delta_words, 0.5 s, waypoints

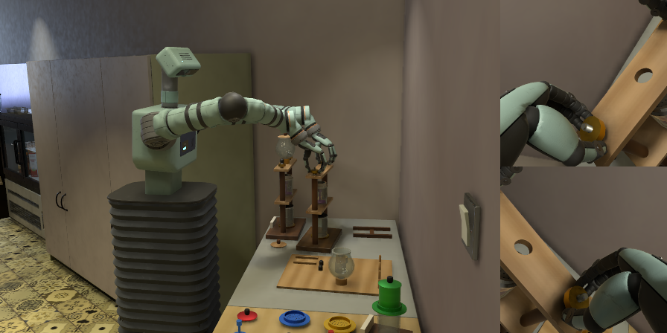R 223 394 1872, 0 100 0, 97 0 -23, 26, tips 12 20 104, 17 59 105, 3 58 105. L 281 395 2033, 0 100 0, -88 0 48, 26, tips 14 -20 104, 18 -60 106, 3 -58 105. Base. Camera 697, -1 20 98, 100 3 0

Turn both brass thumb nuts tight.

R away 1 ccw 50 open 2t500499500i500500500m500502500 L down 1 away 1 ccw 50 open 2t500501500i499499500m500498500 B500500500
